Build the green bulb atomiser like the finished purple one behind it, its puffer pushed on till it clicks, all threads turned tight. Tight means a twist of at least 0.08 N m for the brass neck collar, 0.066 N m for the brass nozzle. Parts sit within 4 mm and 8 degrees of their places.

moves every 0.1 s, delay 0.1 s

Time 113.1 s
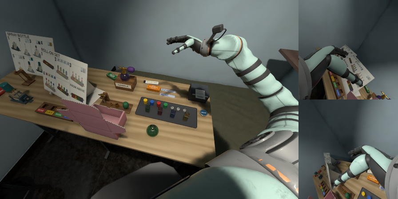C551 R523555369404525491492504600081t513490603i518589604m503590605e610576298 L382565293540514590590511458081t513510603i518411604m503411605e393600180 E476548

hold
R500498499
hold
hold
hold
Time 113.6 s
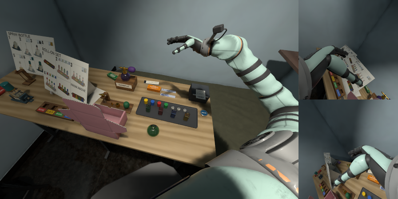C551 R524555369404525491492504600081t513490603i518589604m503590605e612576299 L383566294540514590590511458081t513510603i518411604m503411605e395600181 E476548

hold
hold
hold
hold
Li501500500m501500500
Li502500500
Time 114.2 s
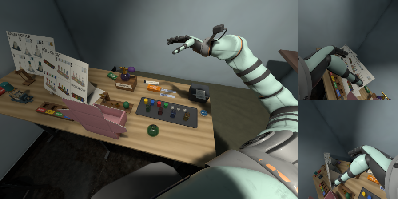C551 R524555369404525491492504600081t513490603i518589604m503590605e611576299 L383566293540514590590511458081t513510603i518411604m504411605e395600181 E476548

Lm502500500
hold
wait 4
R499498499498500502500
R495495498494499508500e498502501
R489492497489499515500e496504503
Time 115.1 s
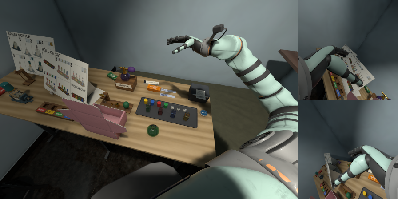C551 R523555369403522490492506599081t513490603i518589604m503590605e611576299 L383566294540514590590511458081t513510603i520411604m505411605e395600181 E476548

R485489496482498522500e494507504
R482486497475497529500e491509506
R481483500467496536500e489510508
R482483503460494541500e487512509
R483486509453493545500e484514510
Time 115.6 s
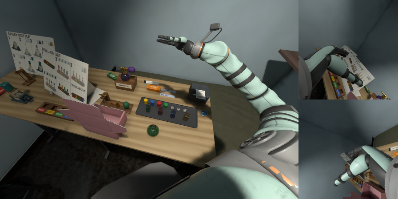C551 R514546369408464489473542587081t513490603i518589604m503590605e607580302 L383565293540514590590511458081t513510603i520411604m505411605e395600181 E476548

R485492516445492548500e481514510
R485503521439491549500e480514511
R483516524434490549500e478513512
R479532525430490549500e477511513
R473547521428491547500e476509513
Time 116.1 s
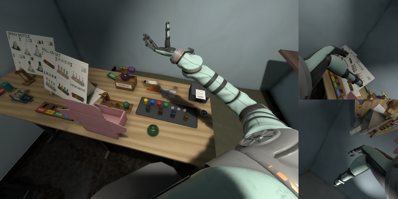C551 R507547382468423555413547514081t513490603i518589604m503590605e597588308 L383566294540514590590511458081t513510603i520411604m505411605e395600181 E476548

R467560514428494544500e475508513
R463567507428498541500e471507514
R460571502429503538500e465508514
R457571498431509534500e456510513
R454567492435514529500e448510512
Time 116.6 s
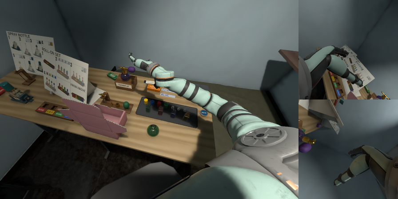C551 R488586390493528596407464503081t513490603i518589604m503590605e580594315 L383565293540514590590511458081t513510603i520411604m505411605e395600181 E476548

R451559483440516523500e445508509
R451548473448515517500e446505506
R456536466457513511500e453501503
R464525466465510506500e461499501
R474516472475507503500e470498500
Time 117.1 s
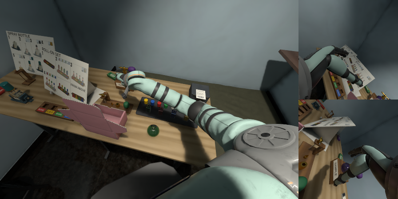C551 R462617376489594533431469566081t513490603i518589604m503590605e553598319 L383566293540514590590511458081t513510603i520411604m505411605e396600181 E476548

R484509480484505501500e481498500
R493503490492502500500
hold
hold
R502499500
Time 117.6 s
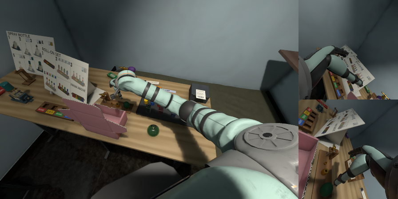C551 R456621368489599513436483574081t513490603i518589604m503590605e543597319 L383566293540514590590511458081t513510603i520411604m505411605e396600181 E476548

hold
hold
hold
R503497499
hold
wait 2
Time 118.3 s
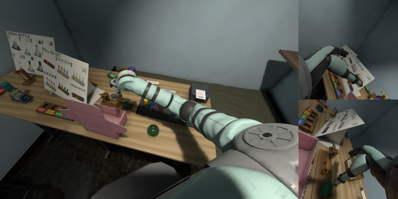C551 R456621368489599513435483574081t513490603i518589604m503590605e544598319 L383565293540514590590511458081t513510603i520411604m505411605e395600181 E476548

R499505500499502500500t500505501i500495501m500495500
R497513501497504499500t500510501i500490501m500489500
R496522502496506497500t500511501i500488501m500488500
R494528502495507496500t500513500i500488500m500488500
R493532502494508496500t500512500i500489500m500488500
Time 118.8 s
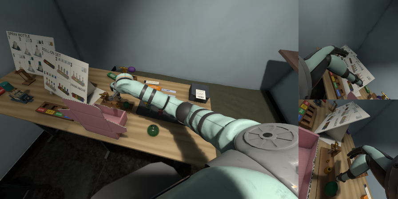C551 R454629369493599509440489580066t513500605i518578606m503579605e540598318 L383565293540514590590511458081t513510603i520411604m505411605e395600181 E476548

R493532503494508497500t500511500i500489500m500488500
R494530502496506497500t500511500i500493500m500496500
R496527501497505498500t500501500i500499500m500499500
R498522501498503499500t500505499i500496499m500497499
R500518500t501519496i500486497m500491498
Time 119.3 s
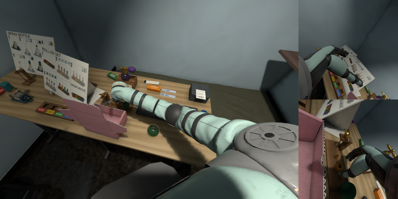C551 R451646370499600500450500587043t513512605i518567606m503569605e529598315 L383566293540514590590511458081t513510603i520411604m505411605e396600181 E476548

R502516500t500503500i500497500m500499500
R501514499t500496501i500503501m500501501
R501511499m500503501
R501508499i500504500
R501504500
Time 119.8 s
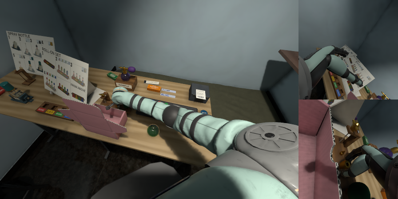C551 R451654370499600500450500587038t513515605i518564606m503566605e527598313 L383565293540514590590511458081t513510603i520411604m505411605e396600181 E476548

R502500500
hold
hold
Rt500505500i500497500m500497500
Rt500507500i500495500m500495500
hold
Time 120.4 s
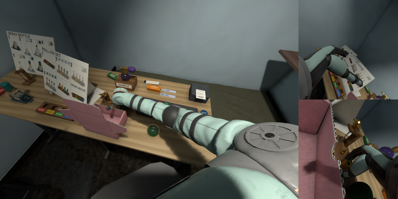C551 R451655370499600500450500587036t513515605i518564605m503564605e526598313 L383565293540514590590511458081t513510603i520411604m505411605e396600181 E476548

Rt500506499i500496500m500495500
Rt500505499i500496500m500495500
Rt500505500i500496500m500495500
Ri500496500m500495500
Rt500499500i500500501m500499500
Rt500507498i500496499m500498499
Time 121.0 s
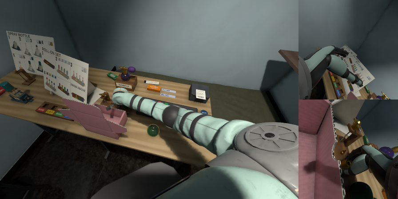C551 R451655370499600500450500587022t513523605i518558605m503557606e526598313 L383566293540514590590511458081t513510603i520411604m505411605e396600181 E476548

Rt501515495i500491497m500496498
R501497499t502521492i499487495m500493497
R501489499t502520493i499488496
R501478500500499500500i499487496m501492497
R501468500500498500500e507495508
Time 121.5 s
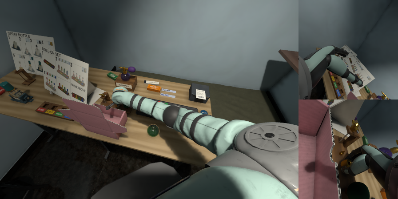C551 R451652370499600500450500587019t513525604i518556605m503557605e527598313 L383566293540514590590511458081t513510603i520411604m505411605e396600181 E476548

R501460499500497500500
R504457498500496500500
R509459495500494500500
R522469487500488500500
R536481479500482500500
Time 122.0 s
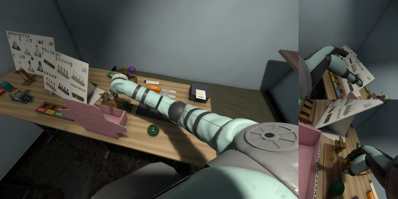C551 R453632368499600500442499582019t513525604i518556605m504556605e533596317 L383566293540514590590511458081t513510603i520411604m505411605e396600181 E476548

R544491474499479500500
R547497472499477499500
R546499471499477499500
R544500470499477500500
R541501469499477500500
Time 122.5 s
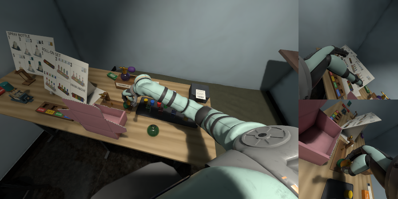C551 R476629354500600501415499552019t513525604i518556605m504556605e560602315 L383565293540514590590511458081t513510603i520411604m505411605e395600181 E476548

R539502469498477500500
R538503469498476500500
R536503468499476499500
R534503467499477499500
R533504468499478500500
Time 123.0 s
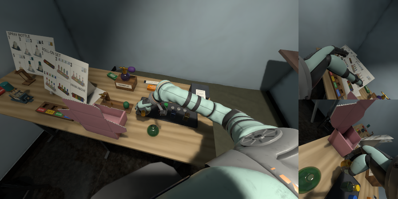C551 R496631336500600501401500511019t513525604i518556605m504556605e584598309 L383565293540514590590511458081t513510603i520411604m505411605e395600181 E476548

R529507472499480500500
R524511477499483500500
R515514486499490500500
R506513494499496499500
R501507498499499499500e498505496
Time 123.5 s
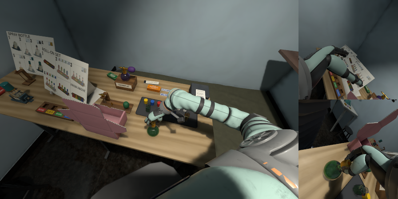C551 R508637325499600500402499482019t513525604i518556605m504556605e597595302 L383565294540514590590511458081t513510603i520411604m505411605e395600181 E476548

hold
hold
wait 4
R500498500
hold
hold
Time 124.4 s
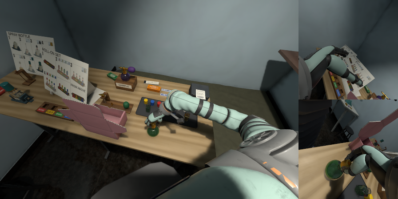C551 R508638325500600499402500482019t513525604i518556605m504556605e596596301 L383566294540514590590511458081t513510603i520411604m505411605e395600181 E476548

hold
R501500499500500501500
R501502499501500502500
R502504499t502518494i499488497m500493498
R502504499501500501500
R501504499501500501500i500489497
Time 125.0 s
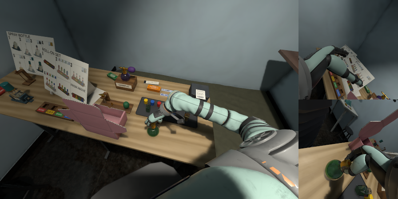C551 R508639325498600500402498482019t513525604i518556605m504556605e596597299 L383566294540514590590511458081t513510603i520411604m505411605e395600181 E476548

R501504500
R501504500
R500503499
R500501499
hold
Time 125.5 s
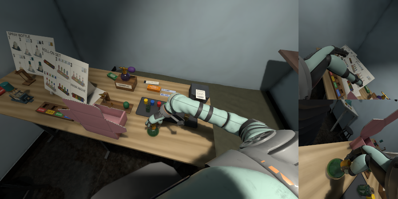C551 R508642325497600501402498482019t513525604i519556605m503556605e596598298 L383566294540514590590511458081t513510603i520411604m505411605e395600181 E476548

hold
R500500499500519500500e504509484
R499500498500539500500
R500499498501548500500e496528457
R499500498501552500500
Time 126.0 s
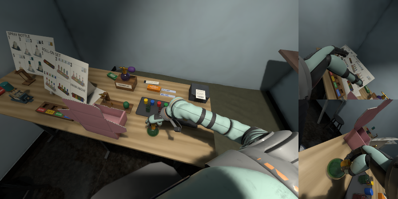C551 R508642325499600502402498519019t513525604i519556605m503556605e597602292 L383565293540514590590511458081t513510603i520411604m505411605e395600181 E476548

R499500499501554500500e466540444
R499499500501553500500
R499499500501551500500
R499499500501546500500
R500499499500528500500
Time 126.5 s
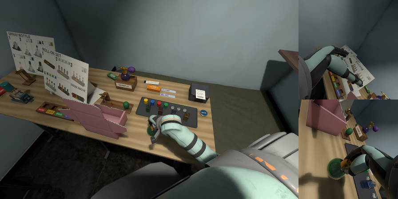C551 R508642325500600502460498591019t513525604i519556605m503556605e578621264 L383566294540514590590511458081t513510603i520411604m505411605e395600181 E476548

hold
hold
hold
hold
hold
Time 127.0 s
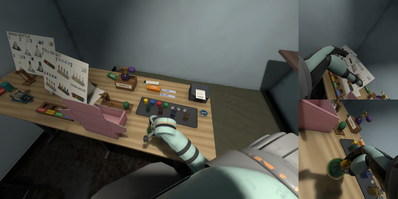C551 R508642325501600502475498597019t513525604i519556605m503556605e568624257 L383566294540514590590511458081t513510603i520411604m505411605e395600181 E476548

Rt502513496i499492497m500495498
Rt501504499i499497499m500498499
Rt500499500i500501500m500501500
Rt500499500i500501500m500501500
Rt500498500i500502500m500502500
Rt500498500i500502500m500502500
Rt500494500i500506500m500506500
Rt500488500i500511500m500510500
Rt500484500i499515500m500515500
Rt500481500i499517500m500517500
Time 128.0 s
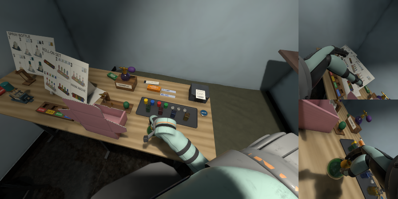C551 R508642325501600502475498597033t513517604i519564605m503563605e568624257 L383566294540514590590511458081t513510603i520411604m505411605e395600181 E476548

Rt500481500i499518500m500518500
Rt500485500i500511501m500514500
Ri500507499
hold
hold
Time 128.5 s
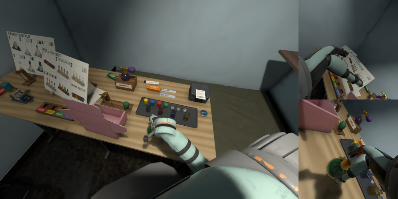C551 R508642325501600502475498597081t513492604i518585605m503586606e568624257 L383566294540514590590511458081t513510603i520411604m505411605e395600181 E476548

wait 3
R501499501
R505499502499500506500
R509499502497500512500
R511499502495500516500
R512499503495500517500
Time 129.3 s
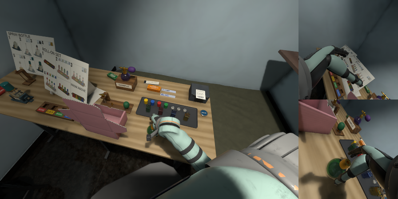C551 R509643325492600500475498597081t513492604i518587605m503587606e572623256 L383566294540514590590511458081t513510603i520411604m505411605e395600181 E476548

R513499503495499518500
R512500503495499519500
R510501503494499518500
R509503503494499518500
R508504503495500518500
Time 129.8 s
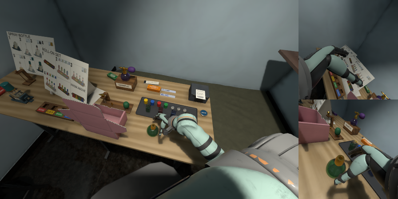C551 R514643326460591490474499597081t513492604i518587605m503587606e586617255 L383566294540514590590511458081t513510603i520411604m505411605e395600181 E476548

R508506502495500518500
R507507501495499518500
R506507501495499518500
R505507502495500518500
R504509501494500518500e510493507
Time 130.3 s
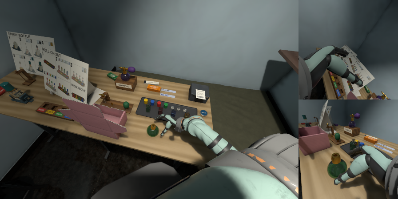C551 R516646327432571481473500596081t513492604i518587605m503587606e597611255 L383566294540514590590511458081t513510603i520411604m505411605e395600181 E476548

R499510500495500515500
R493511499497500512500
R488510497498500507500
R485508495
R485507495
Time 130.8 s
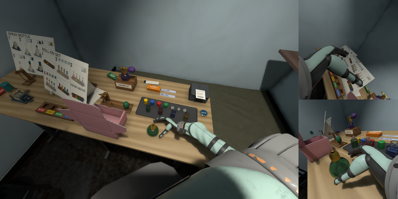C551 R514651327417550477473500596081t513492604i518587605m503587606e597611257 L383565294540514590590511458081t513510603i520411604m505411605e395600181 E476548

R488506496
R494503497
R498500499
hold
hold
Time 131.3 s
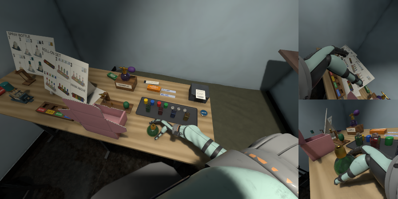C551 R509654325417550476473500596081t513492604i518587605m503587606e593614257 L383565294540514590590511458081t513510603i520411604m505411605e395600181 E476548

Rt500505501i500495501m500498500
Rt500507501i500493501m500496500
Rt500506500i500493500
Rt500504500i500495500m500496500
Rt500503500i500496500m500496500
Rt500504500i500495500m500496500
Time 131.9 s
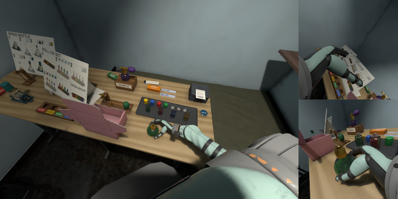C551 R509654325417550476473500596069t513499605i518579605m503583605e593614257 L383565294540514590590511458081t513510603i520411604m505411605e395600181 E476548

Rt500504500i500495500m500495500
Rt500499500i500501500m500495500
Ri500501500m500495500
Rt500505501i500496501m500499500
Rt500517500i500488500m500496499
Rt501528498i499482499m500492499
R501497500t501530497i499481499m500490499
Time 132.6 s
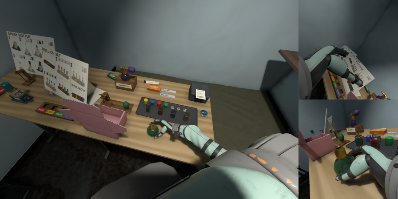C551 R509654325417550476473500596064t513501605i518577606m503578605e593614257 L383565294540514590590511458081t513510603i520411604m505411605e395600181 E476548

R502489500i499480499
R505480499m501490499
R520480495
R537485491
R546492489
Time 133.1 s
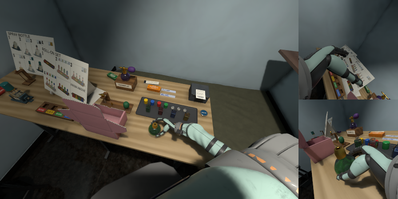C551 R513648324417551476473500596062t512502605i518576605m503577605e599610255 L383566293540514590590511458081t513510603i520411604m505411605e395600181 E476548

R550497488
R550498488
R550498488
R550499489
R550499489t504528497
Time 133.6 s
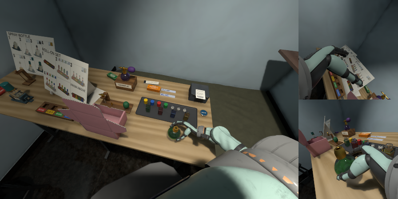C551 R539646318417551477473500596062t511502605i518576605m503577605e608600243 L382565294540514590590511458081t513510603i520411604m505411605e395600181 E476548

R546500489
R540501491
R525505494500500501500
R511509497
R503506499
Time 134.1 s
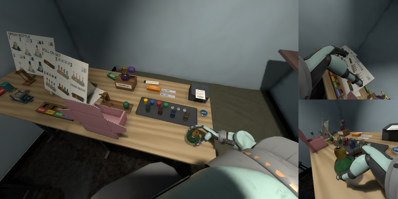C551 R561647313417550477473500596062t513502605i518576605m503577605e610595237 L382565294540514590590511458081t513510603i520411604m505411605e395600181 E476548

hold
hold
hold
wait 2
R500499501
hold
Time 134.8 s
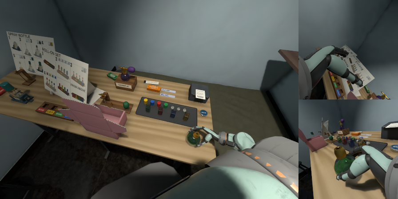C551 R562649313416550477473500596062t513502605i518576605m503577605e609596237 L382565294540514590590511458081t513510603i520411604m505411605e395600181 E476548

hold
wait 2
R499499501 B500499500
R498499501 B499498499
R497499501 B498498499
R496498501 B498497499
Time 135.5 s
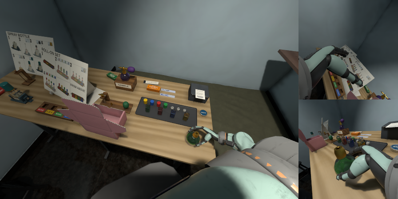C551 R561649313416550477473500596062t513502605i518576605m503577605e609596237 L383566294540514590590511458081t513510603i520411604m505411605e395600181 E476548

R495498501 B497497499
R494498502500499500500 B496496498
R493498502 B496495498
R492498503 B496494498
R491499504 B496494497
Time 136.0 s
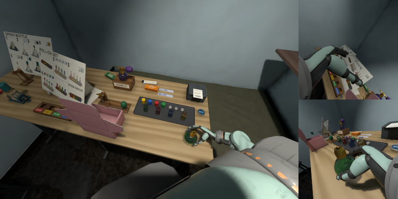C551 R558649314417550476472500596062t513502605i518576605m503577605e609597238 L383565294540514590590511458081t513510603i520411604m505411605e395600181 E476548

R490499504500499500500 B495493497
R489498503 B494492497
R489498503 B494492496
R488498503501499500500 B493492496
R486498504 B493491496
